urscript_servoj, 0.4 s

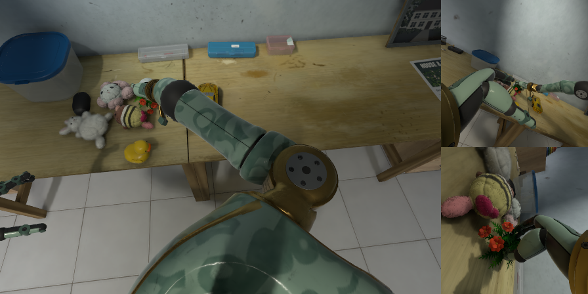R joints 89 1 -24 52 -24 23 7, 594 -288 812, 37 -41 -84, 89 40 19, 39, tips 13 21 103, 17 74 107, 3 70 105. L joints 137 35 5 111 70 -52 -70, 389 77 1037, -29 -91 -28, -95 30 1, 81, tips 13 10 103, 18 -89 104, 3 -89 105. Torso joints 680. Camera 97 -49 1401, 28 -36 -89, -78 -63 0
servoj([1.5503, 0.0241, -0.4167, 0.9087, -0.4127, 0.3963, 0.1172]) # right
rq_move(133) # right
set_thumb([0.013, 0.021, 0.103]) # right
set_index([0.017, 0.074, 0.107]) # right
set_middle([0.003, 0.070, 0.105]) # right
servoj([2.3956, 0.6145, 0.0943, 1.9347, 1.2213, -0.9049, -1.2282]) # left
rq_move(0) # left
set_thumb([0.013, 0.010, 0.103]) # left
set_index([0.018, -0.089, 0.104]) # left
set_middle([0.003, -0.089, 0.105]) # left
set_torso([0.680])

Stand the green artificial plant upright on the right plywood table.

servoj([1.6349, 0.0010, -0.4198, 1.0310, -0.4109, 0.4252, 0.1133]) # right
rq_move(189) # right
set_thumb([0.014, 0.031, 0.101]) # right
set_index([0.017, 0.068, 0.106]) # right
set_middle([0.004, 0.060, 0.104]) # right
